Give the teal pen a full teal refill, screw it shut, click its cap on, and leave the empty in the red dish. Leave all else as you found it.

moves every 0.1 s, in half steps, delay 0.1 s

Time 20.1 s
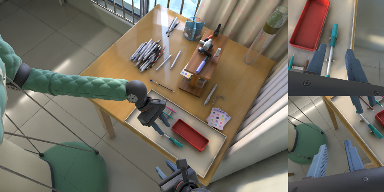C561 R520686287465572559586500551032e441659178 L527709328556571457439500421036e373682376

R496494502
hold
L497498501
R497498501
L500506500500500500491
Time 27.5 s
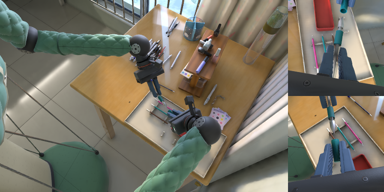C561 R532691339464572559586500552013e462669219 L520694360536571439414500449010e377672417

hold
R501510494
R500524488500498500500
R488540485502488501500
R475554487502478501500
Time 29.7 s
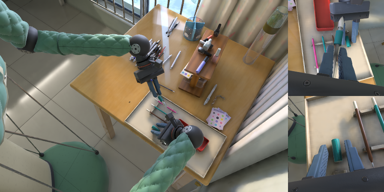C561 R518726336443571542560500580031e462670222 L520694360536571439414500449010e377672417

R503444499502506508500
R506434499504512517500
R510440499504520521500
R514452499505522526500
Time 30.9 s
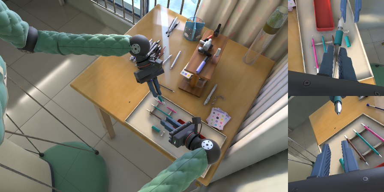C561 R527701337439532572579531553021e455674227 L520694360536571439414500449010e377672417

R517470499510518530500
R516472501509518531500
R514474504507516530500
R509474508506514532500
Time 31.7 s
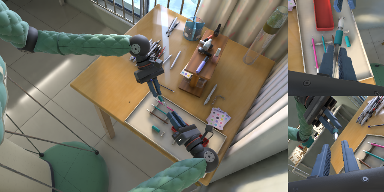C561 R530692343449501586564567537021e448677235 L520694360536571439414500449010e377672417

R476498535485502524500
R482500526490500517500
R489498514494500510500
hold
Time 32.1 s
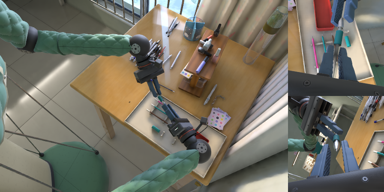C561 R526692349449501586554578531021e446678238 L520694360536571439414500449010e377672417

hold
hold
R499498497
R499498497501500498478
R499498497
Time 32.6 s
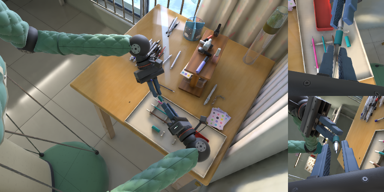C561 R526692349449502586554578531020e446678238 L520694360536571439414500449010e377672417

hold
hold
R499498497503500495500
R499498497521498461500
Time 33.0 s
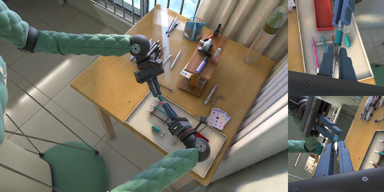C561 R526692349449502586559574533010e446678238 L520694360536571439414500449010e377672417

R498498499543498426500e499502521
R498496499553498410500
R498498499555498407500
R499498497554498409500
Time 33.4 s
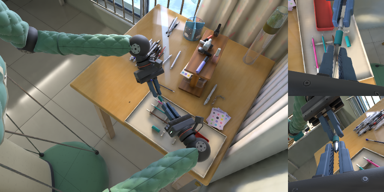C561 R526692349449502586586505551010e445678241 L520694361536571439414500449010e377672417

R499498497557498408500
R499498497555498407500
R498498499555498407500
R498496499554498409500
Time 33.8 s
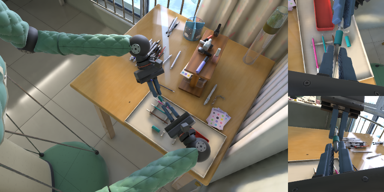C561 R526692349449502586561430538010e443679243 L520694360536571440414500449010e377672417

R498496499553498410500
R499498497554498409500e502500520
R499498497555498410500
R498498499555498410500
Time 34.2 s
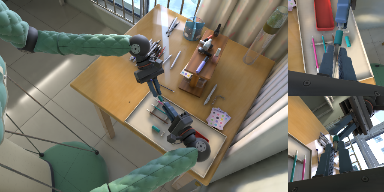C561 R526692349449502586497400500010e442679246 L520694360536571439414500449010e377672417

R498496499555498407500
R499496497555498407500
R499498497555498410500
R498498499555498410500
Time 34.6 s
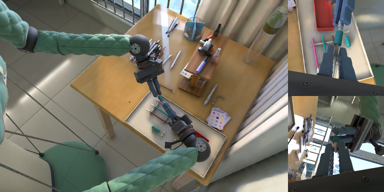C561 R526692349449502586441426466010e441679247 L520694360536571439414500449010e377672417

R498496499555498407500
R498496499555498407500
R499498497557498408500
R499498497557498408500
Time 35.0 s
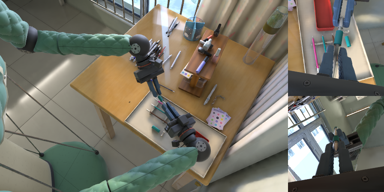C561 R526692349449502586415511449010e441679248 L520694361536571439414500449010e377672417

R499496497554498409500
R498496499553498410500e502500515
R498496499555498410500
R498498499557498408500
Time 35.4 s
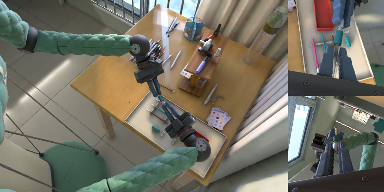C561 R526692349449502586442573463010e440680250 L520694361536571439414500449010e377672417

R498498499552498415500
R497498498532498447500
R498496496510500483500
hold
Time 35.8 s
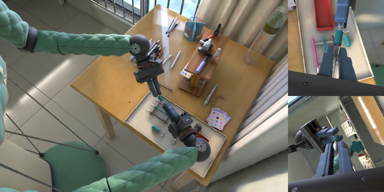C561 R526692349449502586478596485010e439680250 L520694361536571439414500449010e377672417

R498498499
R498498499500500500510
R498498499500500500508
hold
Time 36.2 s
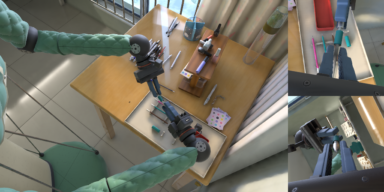C561 R526692350449502586478596485019e439680251 L520694361536571439414500449010e377672417

hold
R499496497496500507500
R499496497476500539500
R498498496457502574500
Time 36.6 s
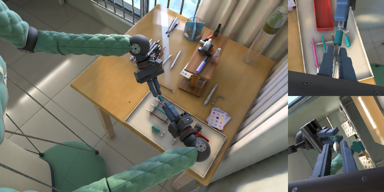C561 R526692349449502586459587473018e440680250 L520694360536571439414500449010e377672417

R498498496448502588500
R498496499445502593500
R498496499445502593500e510496504
R498498499446502591500
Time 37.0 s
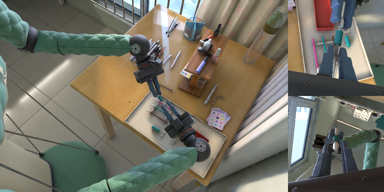C561 R526692349449502586419533451018e440679249 L520694360536571439414500449010e377672417

R499498497445502590500
R499496497445502590500
R499496497446502591500
R499498497445502593500
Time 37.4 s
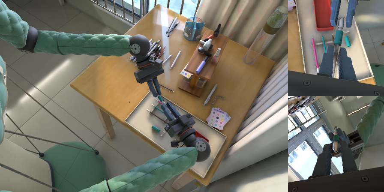C561 R526692350449502586424453456018e441679248 L520694360536571439414500449010e377672417

R499498497446502591500e511498502
R498498496445502593500
R497498498446502591500
R498496499447502590500
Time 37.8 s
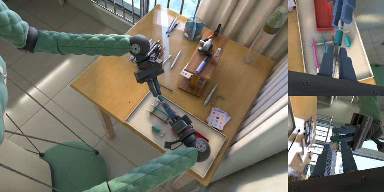C561 R526692349449502586477403488018e441679246 L520694360536571439414500449010e377672417

R498496499445502593500
R499496497446502591500
R499498497446502591500
R499498497445502590500e512498500
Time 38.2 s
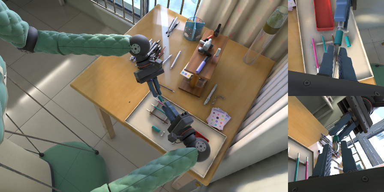C561 R526692349449502586552421533018e443679244 L520694360536571439414500449010e377672417

R499498497445502590500
R498496499446502591500
R499496497445502593500
R499496497446504591500
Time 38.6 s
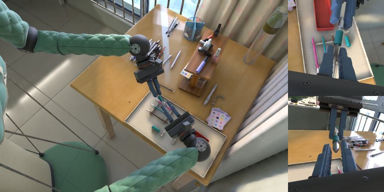C561 R526692349448502586584482551018e444678242 L520694360536571439414500449010e377672417

R499498497446504591500
R497498498445502593500
R499496497447502590500
R499498497446502591500
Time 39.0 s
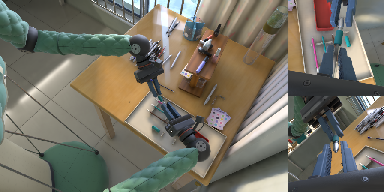C561 R526692349449502586565567537018e445678239 L520694360536571439414500449010e377672417

R497498498445502593500e514496497
R497498498448502585500
R499498497468502553500
R499496497488500519500
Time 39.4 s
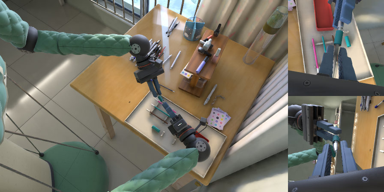C561 R526692349449502586522597511018e447677237 L520694360536571439414500449010e377672417

hold
R498498499500500500482
hold
hold
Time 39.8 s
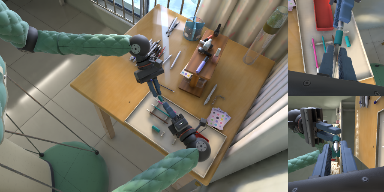C561 R526692349449502586522597511011e447677237 L520694360536571439414500449010e377672417

hold
R498496499505500491500
R498496499525500459500
R498498499545498427500
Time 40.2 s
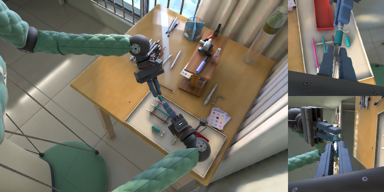C561 R526692349449502586541588522010e446677237 L520694360536571439414500449010e377672417

R498498499554498411500
R499498497557498408500
R498498499554498409500
R498496499555498407500
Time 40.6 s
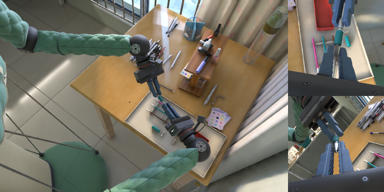C561 R526692349449502586583526549010e445678240 L520694361536571440414500449010e377672417

R498496499557498408500
R499498497555498410500
R499498497553498410500e501502522
R498498499555498407500
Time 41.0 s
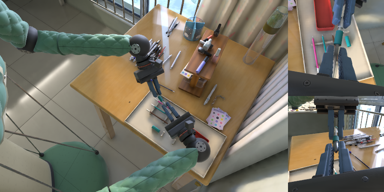C561 R526692349449502586577456547010e443679243 L520694360536571440414500449010e377672417

R498496499556498405500
R498496499554498409500
R498498499554498409500
R498498499555498407500
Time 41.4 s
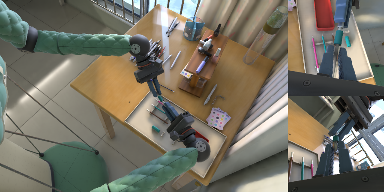C561 R526692349449502586514402511010e442679245 L520694361536571439414500449010e377672417

R499498497554498409500
R498496499554498409500
R498496499555498407500
R498498499554498409500
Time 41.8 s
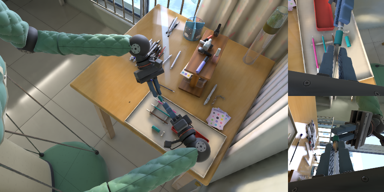C561 R526692349449502586456414475010e441679247 L520694361536571439414500449010e377672417

R498498499555498407500
R498498499555498407500e503500518
R498496499554498409500
R498498499557498408500
